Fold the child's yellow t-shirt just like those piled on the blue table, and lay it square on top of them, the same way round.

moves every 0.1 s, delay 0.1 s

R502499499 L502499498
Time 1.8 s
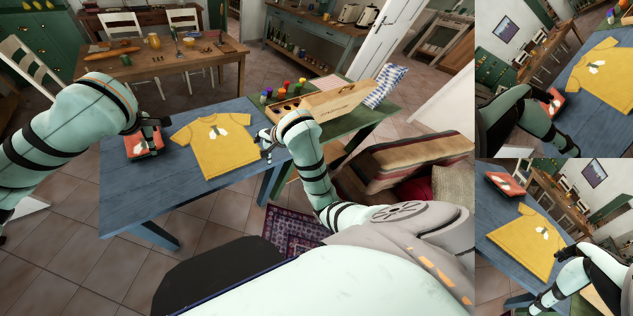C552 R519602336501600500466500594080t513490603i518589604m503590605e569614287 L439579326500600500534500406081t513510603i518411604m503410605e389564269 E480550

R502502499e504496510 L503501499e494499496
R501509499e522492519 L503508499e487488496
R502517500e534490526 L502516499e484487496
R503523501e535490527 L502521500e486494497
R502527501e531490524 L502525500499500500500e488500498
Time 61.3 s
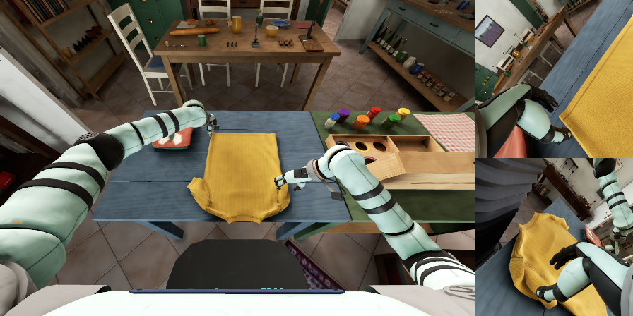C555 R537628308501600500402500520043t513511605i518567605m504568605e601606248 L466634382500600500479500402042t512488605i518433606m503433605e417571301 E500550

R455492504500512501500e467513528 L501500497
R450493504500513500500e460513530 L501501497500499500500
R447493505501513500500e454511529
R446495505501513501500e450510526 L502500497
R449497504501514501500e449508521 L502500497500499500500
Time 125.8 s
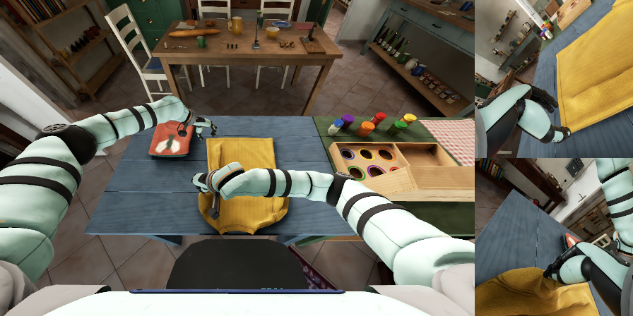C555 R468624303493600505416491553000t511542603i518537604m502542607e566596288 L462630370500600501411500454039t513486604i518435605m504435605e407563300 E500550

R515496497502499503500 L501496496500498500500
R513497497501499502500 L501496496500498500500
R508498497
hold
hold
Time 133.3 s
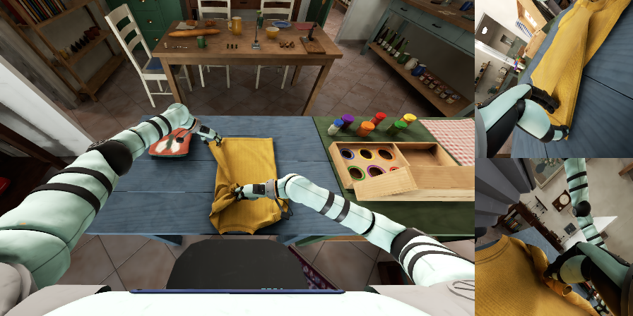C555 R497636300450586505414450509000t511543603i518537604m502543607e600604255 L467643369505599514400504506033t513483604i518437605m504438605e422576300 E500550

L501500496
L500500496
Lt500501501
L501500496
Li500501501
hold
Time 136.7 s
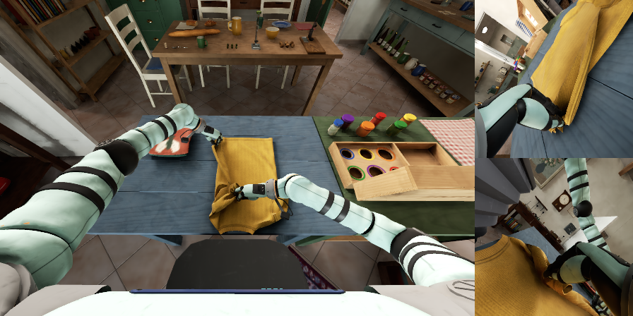C555 R497636300450586505414450509000t511543603i518537604m502543607e600604255 L471643369504599513400504503000t511469605i518459605m502458606e423576301 E500550

L503488497500493502500
L503488497500492503500
L504489498500493503500
L504491498500494502500
L502492498500495501500
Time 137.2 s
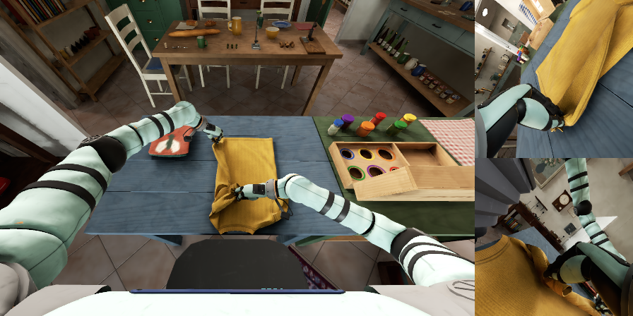C555 R497636300450586505414450509000t511543603i518537604m502543607e600604255 L472638370498599513400500491000t511469605i518459605m502458606e418573301 E500550

L502495497
hold
hold
hold
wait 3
L502497498500497502500
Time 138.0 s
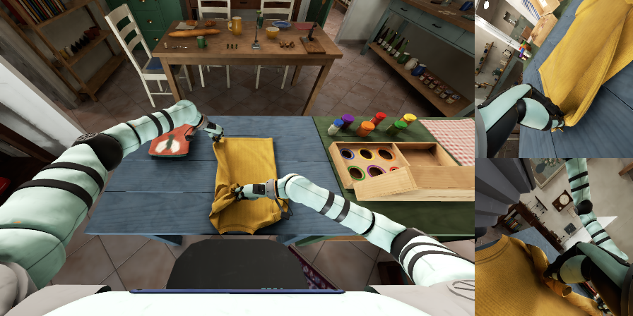C555 R497636300450586505414450509000t511543603i518537604m502543607e600604255 L472637370497599513401499487000t511469605i518459605m502458606e417571301 E500550

L504495498500494504500
L505495498500493505500
L506495499500493505500
L507495499500492506500
L508495500499490506500
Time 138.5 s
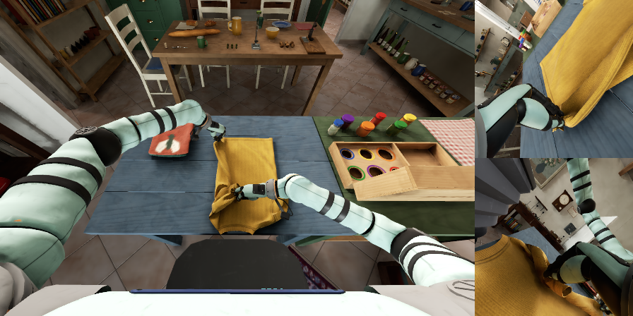C555 R497636300450586505414450509000t511543603i518537604m502543607e600604255 L475635370487598512404490474000t511469605i518459605m502458606e418566303 E500550

L508496500499489506500
L509497499499489507500
L510498499499489507500e522492507
L510499500499489507500
L510500500498489507500
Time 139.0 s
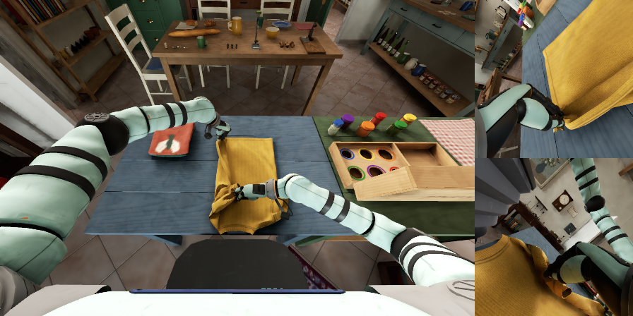C555 R497636300450586505414450509000t511543603i518537604m502543607e600604255 L478635371473596505414478455000t511468605i518459605m502458606e427560307 E500550

L510501499498489507500
L509502498498489507500
L508503498498490506500
L508505498498491505500
L507505499498492505500
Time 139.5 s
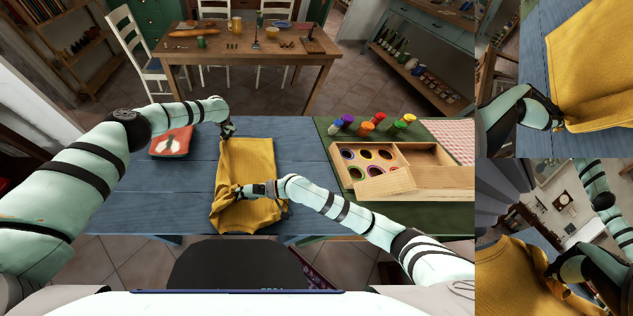C555 R497636300450586505414450509000t511543603i518537604m502543607e599604255 L482637372463593495426467441000t511468605i518459605m502458606e437560307 E500550

L506504499498493504500
L505503497498494503500
L503501495499496502500
Lm502513492
hold
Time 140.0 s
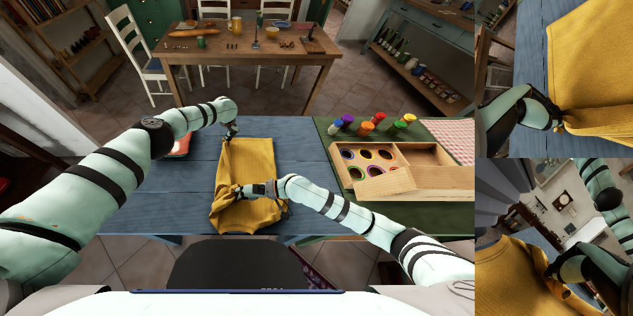C555 R496636300450586505414449509000t511543603i518537604m502543607e599604255 L484639372459590487435461435000t511468605i518459605m503459606e450564305 E500550

L500497496
hold
hold
hold
L500497495502501499500t507460476i496524486
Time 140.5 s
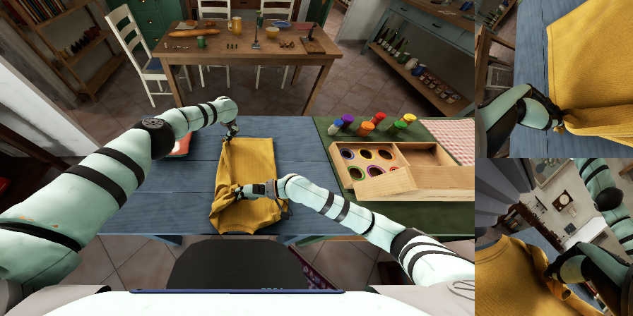C555 R497636300450586505414449509000t511543603i518537604m502543607e599604255 L484639372459590487435461435000t511468605i518459605m504459606e450564305 E500550

L499497495503502497500t505473486i498513493m500503496
L498497495503503496500t502502498i500489501m500487500
L499497495503504495500t501523500i501472501m500472500
L500497496503504494500t501528500i500471500m501474500
L500497496503505494500i499478499m500481500
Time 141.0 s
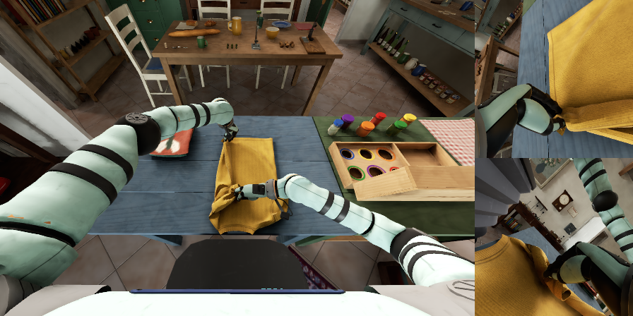C555 R497636300450586505414450509000t511543603i518537604m502543607e600604255 L484639372465593494429469437023t513477605i519442607m503441606e442562307 E500550

L499497495503505494500t500510499i499492499m500493500
L499497495504505493500
L499497496504504493500
L499497496503504494500
L500497496503504494500
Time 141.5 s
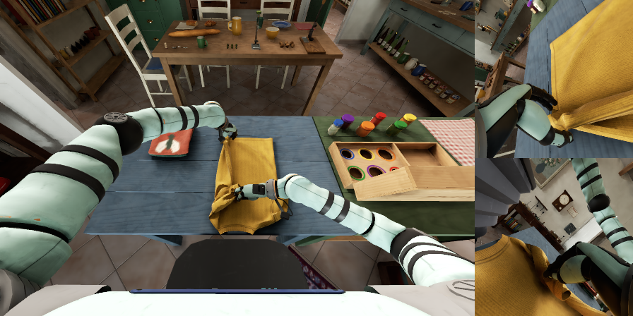C555 R497636300450586505414450509000t511543603i518537604m502543607e600604255 L484638372477597504420484443052t512493604i518429606m503429606e431562307 E500550

L501497496503504494500
L499498496503503496500
L500498496502503497500
hold
hold
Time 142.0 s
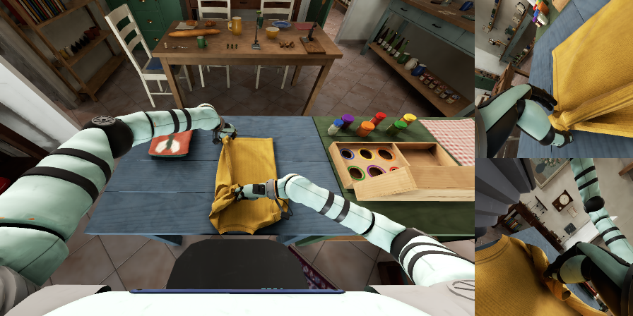C555 R497636300450586505414450509000t511543603i518537604m502543607e600604255 L484638372485599509416492447052t512493604i518429606m503429606e426563306 E500550

hold
hold
hold
L501499496
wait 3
L502498496502500495500
L503497494505500490500e488508497
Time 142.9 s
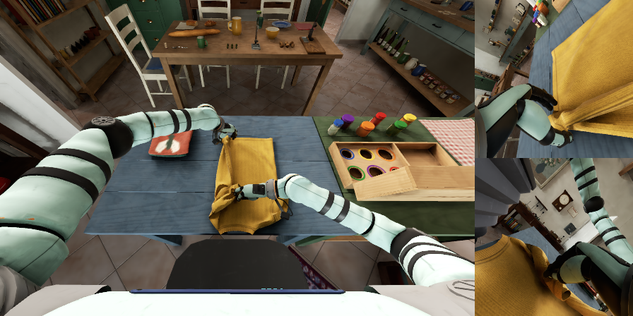C555 R497636300450586505414449509000t511543603i518537604m502543607e600604255 L484638371486599509415493447052t512493604i518429606m503429606e426563306 E500550

L503498494506499488500
L505498494505499488500
L507498494504500491500
L509498493504500493500
L511499493503500495500
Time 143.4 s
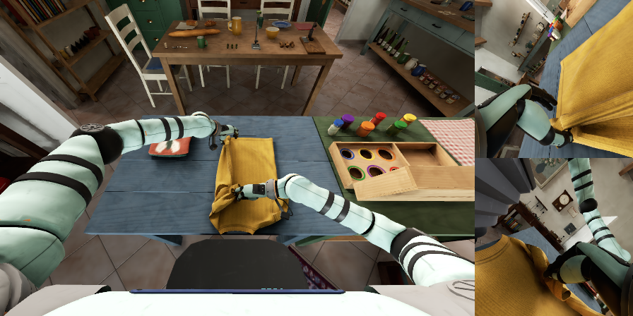C555 R497636300450586505414450509000t511543603i518537604m502543607e600604255 L488638370508598518417516447052t512493604i518429606m503429606e418567303 E500550

L513499493502500496500
L515499493502499497500
L515499493502499498500
L515499493
L515499493
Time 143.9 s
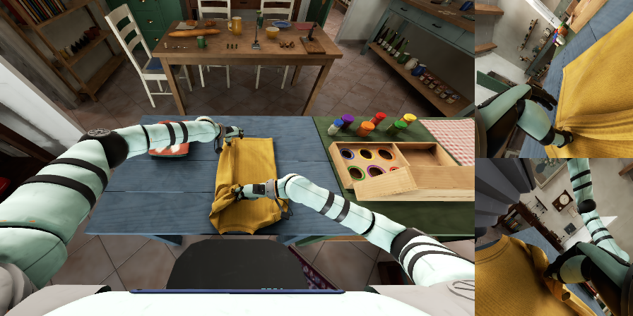C555 R497636300450586505414450509000t511543603i518537604m502543607e600604255 L494638370512597521418522447052t512493604i518429606m503429606e420570303 E500550

L514499494
L513499494
L513500494
L511500494
L511500494
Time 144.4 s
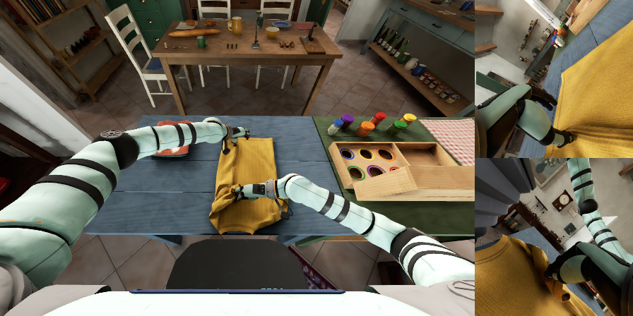C555 R497636300450586505414450509000t511543603i518537604m502543607e600604255 L501639370512597521418522447052t512493604i518429606m503429606e426571303 E500550

L510500494
L508499495
L507499495
hold
hold
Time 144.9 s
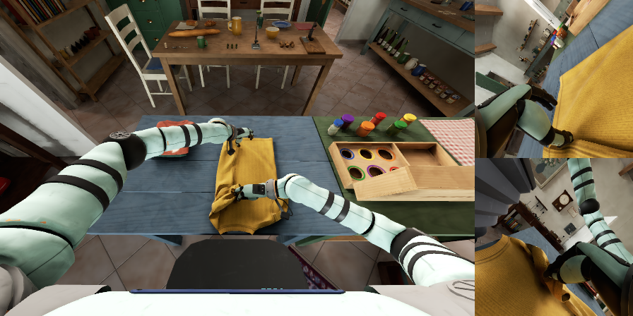C555 R497636300450586505414450509000t511543603i518537604m502543607e599604255 L505639369512597521418522447052t512493604i518429606m503429606e430572303 E500550

hold
R502500498500499500500 L501494494
R504500497 L501490494499500501500
R505499497501498500500 L501487494498499502500
R505499497501497500500 L501486494498499502500
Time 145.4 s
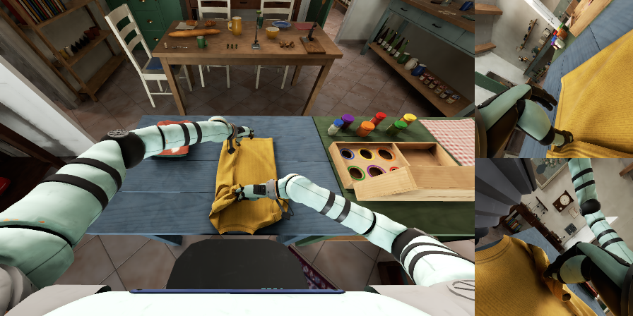C555 R498636299450586504414450507000t511543603i518537604m502543607e600604255 L505637369512597520418521446052t512493604i518429606m503429606e430571304 E500550

R505500497500497500500 L500485493497500502500
R505500497 L499485492497500502500
R505500497500498500500 L497485492497500502500
R504500496500497500500 L493485491496501503500e493487503
R504501497500497500500 L488486489496502503500e489486502
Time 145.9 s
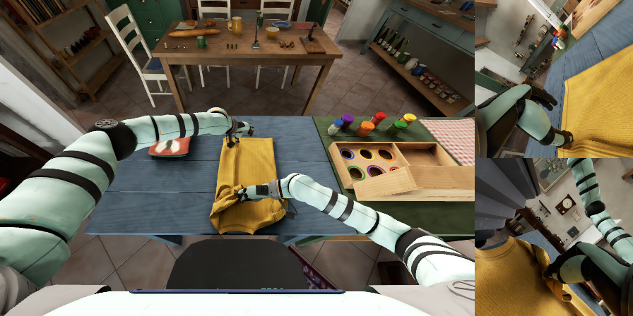C555 R500636298450586502414450503000t512543603i518537604m502543607e601603255 L503629367507599514417514445052t512493604i518429606m503429606e426563306 E500550

R504501497500497500500 L483487488495502503500
R503501497500498500500 L479488487495502503500
R503502497500498500500 L476489486495502503500
R503501497 L476490486495503503500
R503501497500499500500 L477492486495503503500
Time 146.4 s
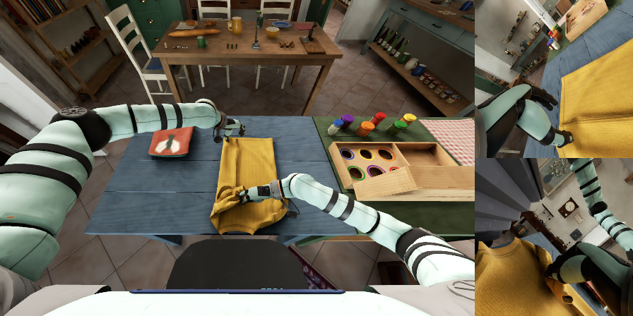C555 R501637297450587500413450499000t512544603i518537604m502543607e602603255 L490623361502600506415505448052t512493604i518429606m503429606e415556305 E500550

R502501497500499500500 L479494487496503503500
R502501498500499500500 L482495489497502502500
L490497493498501501500
R501500499
hold
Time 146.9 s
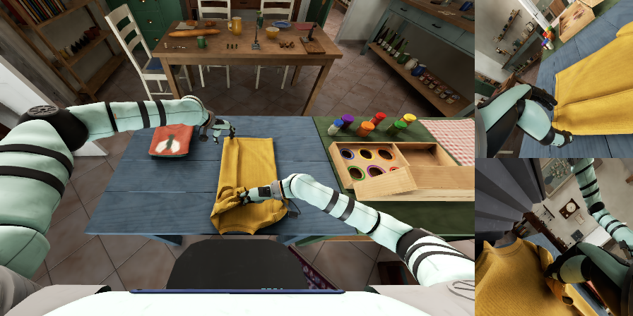C555 R502638297450587499413450498000t512544603i518537604m502543607e602603255 L482621357500600501413501451052t512493604i518429606m503429606e408554302 E500550

L501499498
hold
hold
R501500500
R502500502501501500500
R503500504501502500500
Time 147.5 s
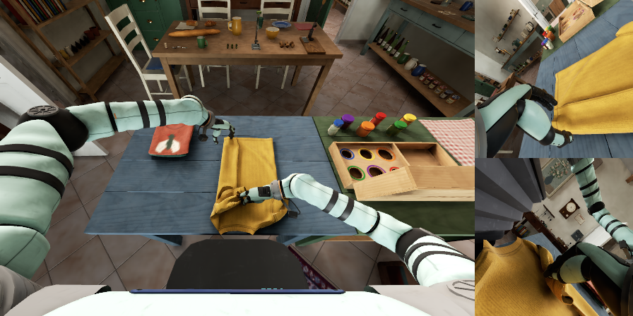C555 R502638297450587500413450499000t512544603i518537604m502543607e602603255 L482621358500600501413500451052t512493604i518429606m503429606e408554302 E500550

R503500505500503500500
R503499506500503500500
R503499506500503500500
R503500504
R502500503500502500500
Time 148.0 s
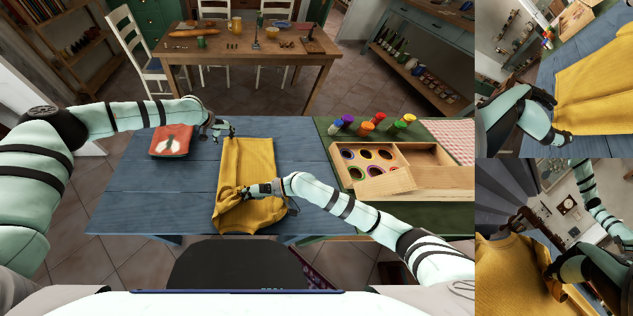C555 R503638301450587502413450503000t512543603i518537604m502543607e602603255 L482621357500600501413500451052t512493604i518429606m503429606e408554302 E500550

hold
hold
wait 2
R502499499500500499500t506529481i496480487m503484490
R502498499500501497500t504512492i499493496m502496495
R501498499500502496500t502485501i500514502m501517500
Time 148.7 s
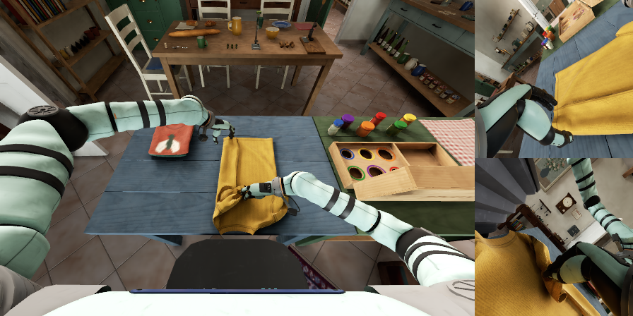C555 R503638301452588502413452504000t512543603i518537604m502543607e603602256 L482621358500600501413500451052t512493604i518429606m503429606e408554302 E500550

R501498499500502495500t501470503i501528502m501522499
R501498499500501494500t502467503i501523501m502520498
R501498499499501494500t502473501i500520500m501513498
R501498498499502494500t500489499m500506499
R501498499500502494500t500496500m500502500
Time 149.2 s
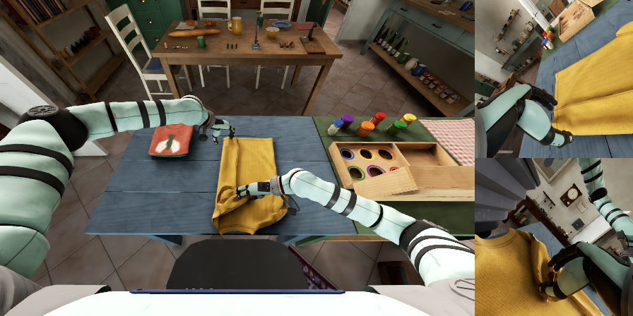C555 R503637302460592503409460507037t513514605i519563605m504566605e603599259 L482621357500600501413500451052t512493604i518429606m503429606e408554302 E500550

R502497499500502494500
R502497499499502494500
R501498499499501495500
R501499499500501497500t500501500
R501499499
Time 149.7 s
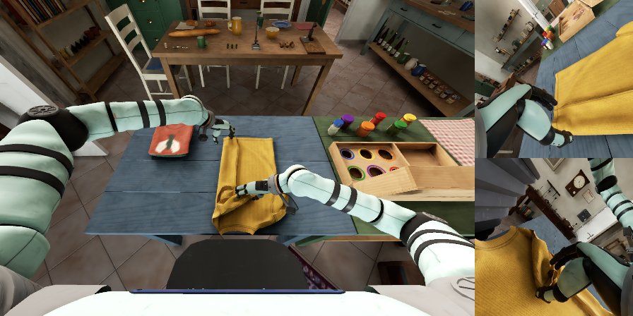C555 R504637302471596503405471511044t513510605i518567605m504568605e603597262 L482621357500600501413500451052t512493604i518429606m503429606e408554302 E500550

hold
hold
R502495498500501498500
R503491498500502497500
R503488498500503497500
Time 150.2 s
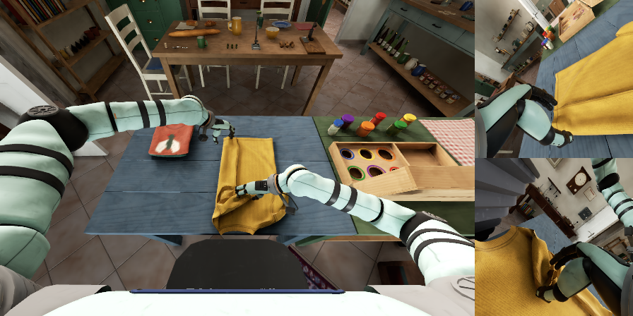C555 R504635301474596504404474512043t513511605i518567605m504568605e604596263 L482621357500600501413500451052t512493604i518429606m503429606e408554302 E500550

R503487498499504496500
R502488498499503496500
R502490498500502497500
R502494498500502499500
hold
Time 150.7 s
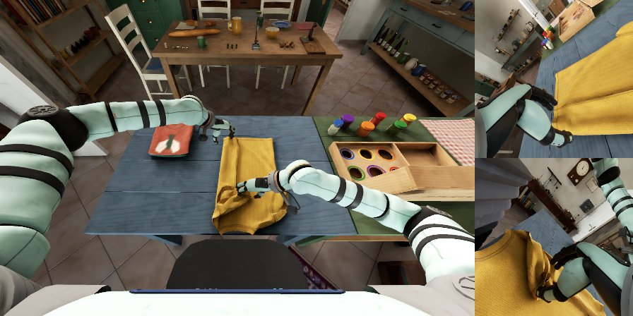C555 R505629301480598504404480518043t513511605i518567605m504568605e604594265 L482621357500600501413500451052t512493604i518429606m503429606e408554302 E500550

hold
hold
Re491508502
Re482523490
Re473534481
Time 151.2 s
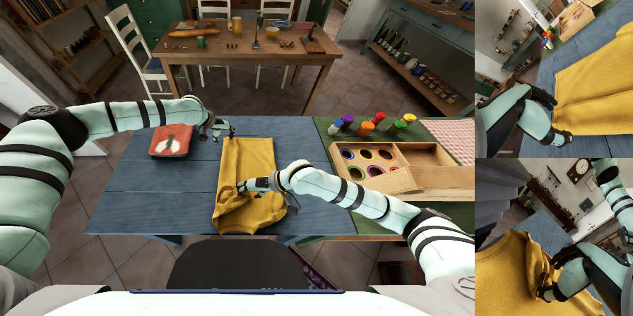C555 R505629301480598504404480518043t513511605i518567605m504568605e604595264 L482621357500600501413500451052t512493604i518429606m503429606e408554302 E500550

R501499498e467537477
Re462536477
Re457532478
Re461523485
hold
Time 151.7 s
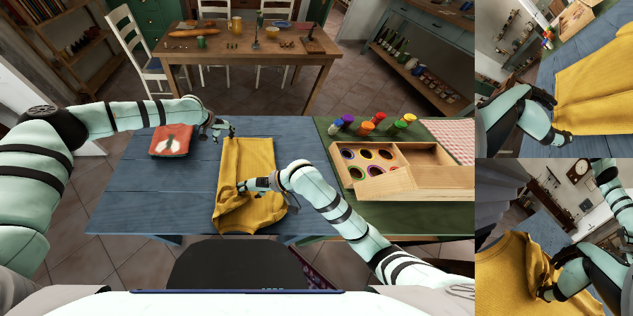C555 R505629301480598504404479518043t513511605i518567605m504568605e589614248 L482621357500600501413500451052t512493604i518429606m503429606e408554302 E500550

hold
hold
R505499499500500498500t500505500i500496500m500496500
R510498498499501495500t500510500i500490500m500490500e499497511
R513498498499501494500t500512500i500488500m500489500
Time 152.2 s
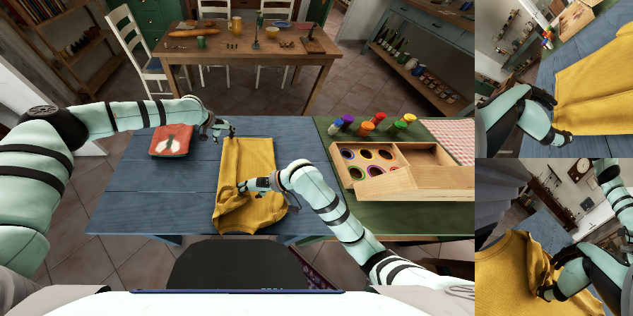C555 R506629301482598504403482519039t513513605i518565605m504565605e585616246 L482621357500600501413500451052t512493604i518429606m503429606e408554302 E500550

R515498499499502494500t500511500i500489500m500489500
R517498499498502494500t500511500i500490500m500489500
R520499499498502493500t500507498i499495499m500498499
R522499499499502494500t500501500i500499500m500499500
R524499499499503495500t500501500i500499500m500499500
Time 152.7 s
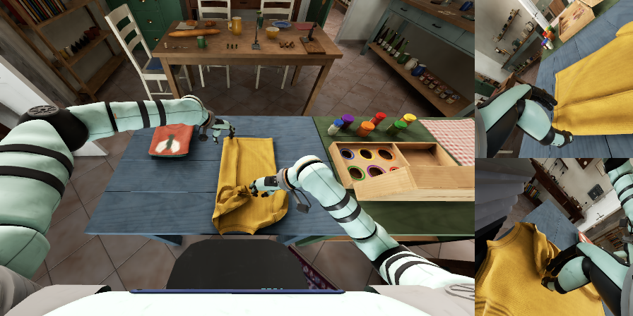C555 R516628301495600501403495523010t513529604i518550605m504552605e591612249 L482621358500600501413500451052t512493604i518429606m503429606e408554302 E500550

R526500499499503496500t501513496i500491498m500494499e510494502
R527500499499503497500t500501500i500499500m500499500e509494499
R528501499499503498500t500505499i500498500m500499500e511494496
R529503500500503499500t501514494i499492496m500495498
R529506500500503500500t500501500i500499500m500499500
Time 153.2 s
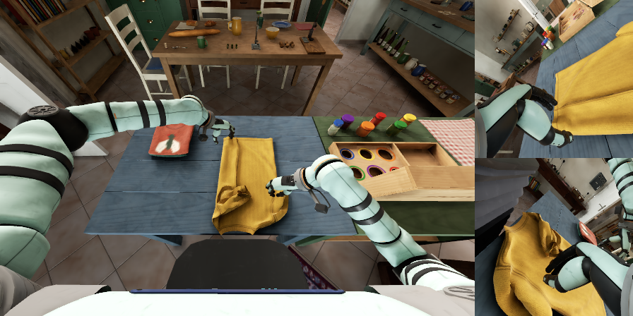C555 R530628301500600500404500528002t513534603i518547604m504549605e600608244 L482621358500600501413500451052t512493604i518429606m503429606e408554302 E500550

R528507500500503500500t501508497i500494498m500497499
R527507500500503500500t500492503i500503502m500502502
R525507500500503500500e502499493
R522507501500503500500i500503501
R518506500500502500500
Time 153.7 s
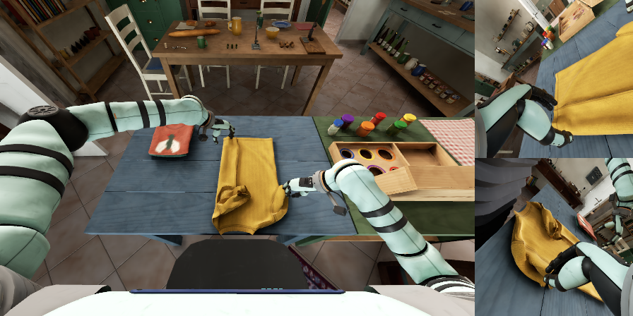C555 R545632301500600500406500534003t513532604i517548605m504548605e605605235 L482621358500600501413500451052t512493604i518429606m503429606e408554302 E500550

R511503499
R504501499
hold
hold
R499501499500499499500
R497502498500498498500
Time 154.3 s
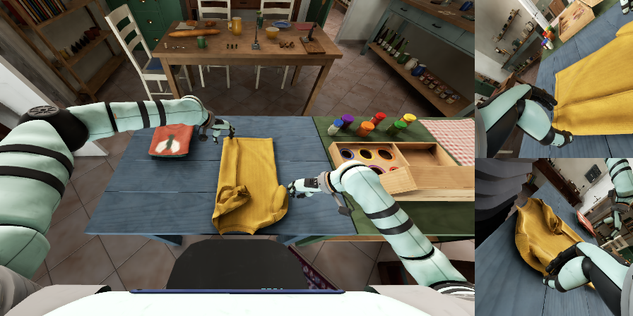C555 R548634302500600500406500535005t513530605i518549605m504548605e607604232 L482621358500600501413500451052t512493604i518429606m503429606e408554302 E500550

R496504497500497497500
R495505497499496497500
R495507498499496497500
R496509498500497497500
R496510498500498497500
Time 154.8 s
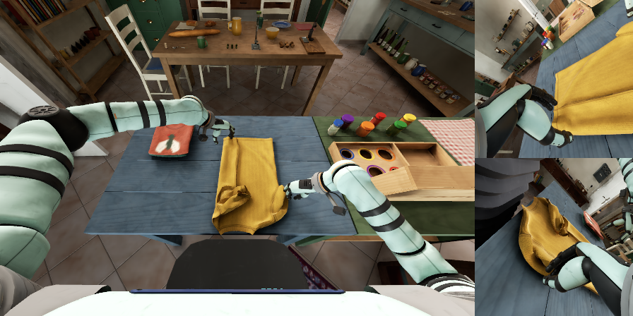C555 R545636301506600499404506529005t513530605i518549605m504548605e606605236 L482621358500600501413500451052t512493604i518429606m503429606e408554302 E500550

R497510498499499497500
R498510499499500498500
R498510499
hold
hold
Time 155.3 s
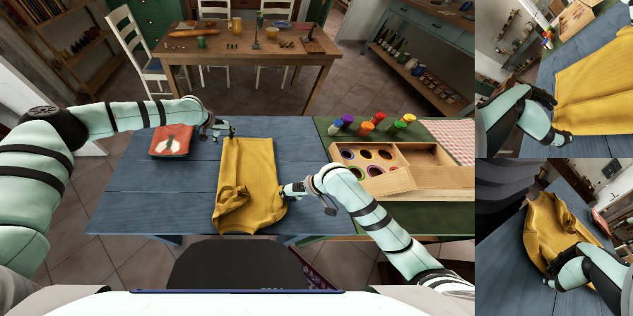C555 R543642301510599498404510527005t513530605i518549605m504548605e603607237 L482621358500600501413500451052t512493604i518429606m503429606e408554302 E500550

hold
R502501499
hold
R501501499
R501501499
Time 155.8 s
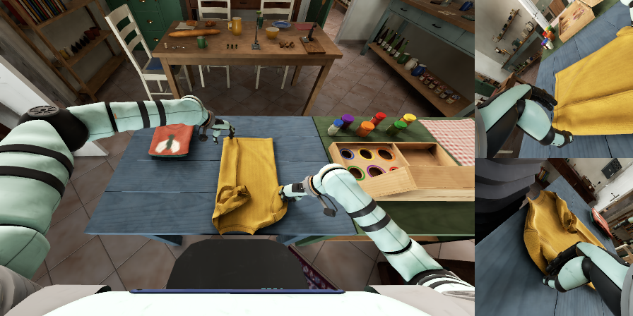C555 R543643301510599498404510527005t513530605i518549605m504548605e603607236 L482621358500600501413500451052t512493604i518429606m503429606e408554302 E500550

hold
R501501498
R501502498
hold
R502501499m500501500
hold
R502501499500500499500
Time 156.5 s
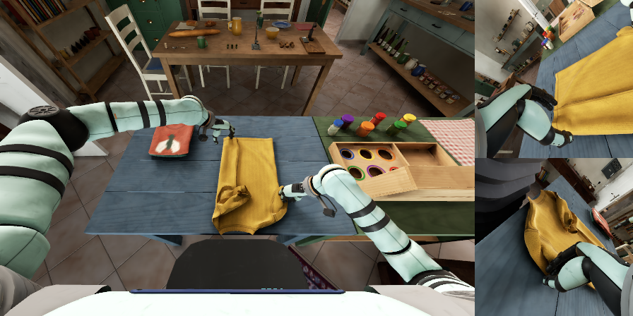C555 R543643301510599498404510527005t513530605i518548605m504548605e603607236 L482621358500600501413500451052t512493604i518429606m503429606e408554303 E500550

hold
R501501499500500500500m499501500
R502501499500501500500
R504502498500504500500
R506502497500506500500
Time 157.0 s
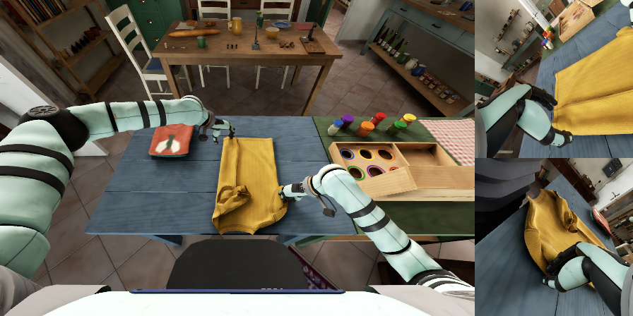C555 R544643301510599497405511530006t513530605i518548605m503549605e603607236 L482621358500600501413500451052t512493604i518429606m503429606e408554302 E500550

R507502497500507500500
R508501497500508500500
R508502497499509500500i500501501m501500501
R508502497500510500500
R508502496500510500500
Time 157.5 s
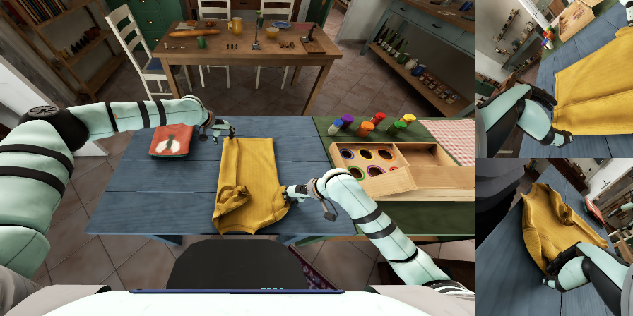C555 R547643300510599495410511543006t513530605i518548605m503549606e604607232 L482621358500600501413500451052t512493604i518429606m503429606e408554303 E500550

R509503496500511500500i500502500
R509503496500512500500
R509502495500512500500
R508502495500512500500m500500499
R508502495500512500500
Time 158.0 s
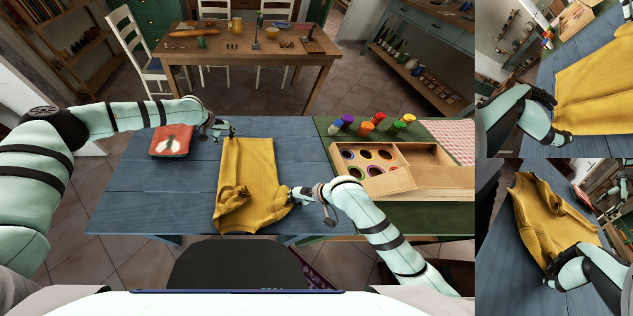C555 R550643298508599494421510561006t513530605i518549605m504549606e603608225 L482621358500600501413500451052t512493604i518429606m503429606e408554303 E500550

R508502495500512500500
R507502495500511500500
R506502495500510499500i499500500
R506502494500510499500i500499500
R506502495500509500500
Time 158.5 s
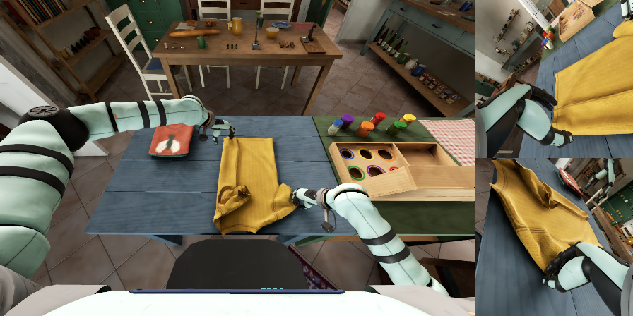C555 R553643296507599492437510577006t513530605i517549605m504549605e601608217 L482621358500600501413500451052t512493604i518429606m503429606e408554303 E500550

R505502496500508500500
R504502496500507500500
R504503496500505500500
hold
R502502498i500501501
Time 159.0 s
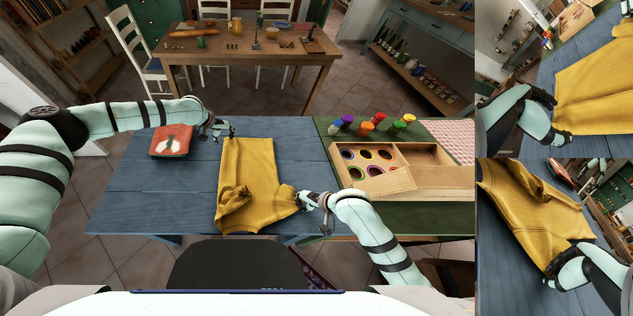C555 R554643295505600492445510583005t513530605i518548605m504549605e599609214 L482621358500600501413500451052t512493604i518429606m503429606e408554303 E500550

Ri500502501
hold
R502501499t500494500i500508500m500505501 L502499496500501500500t500494500i500504500m500505500
R502498499501500501500t500489500i500515500m500511501 L502499493500502500500
R501495499503501502500t500486500i500521499m500513500 L503499491499503500500t500494500i500504500m500505500
R501492498504501502500m500510500 L503499489499503501500t501500500m500501500
